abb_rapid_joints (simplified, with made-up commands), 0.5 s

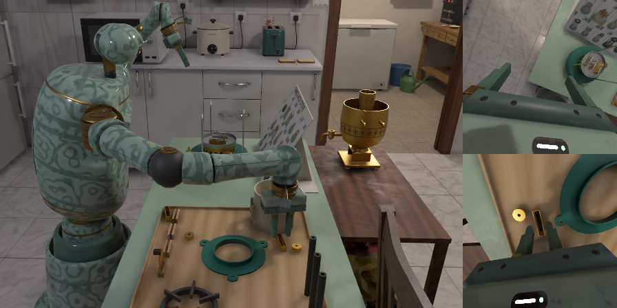R joints 105 61 -91 68 -124 107 -115, 586 -495 51, 0 0 -100, -100 3 0, 26. L joints 163 74 -95 121 162 -135 100, 415 342 346, 42 0 -91, -1 -100 0, 110. Torso joints 178. Base. Camera 270 -1410 705, 17 90 -41, 98 -19 1
T_ROB_R: MoveAbsJ [105.1,61.3,-90.8,68.2,-123.8,106.7,-115.4], v10, fine, tool0;
T_ROB_R: g_MoveTo 26.1;
T_ROB_L: MoveAbsJ [162.7,73.9,-95.1,121.1,161.6,-135.5,100.1], v10, fine, tool0;
T_ROB_L: g_MoveTo 110.0;
Set_torso [178.1];
Set_base [0.0,0.0,0.0];

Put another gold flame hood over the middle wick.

T_ROB_R: MoveAbsJ [101.4,60.8,-90.1,67.5,-122.5,102.4,-113.7], v60, fine, tool0;
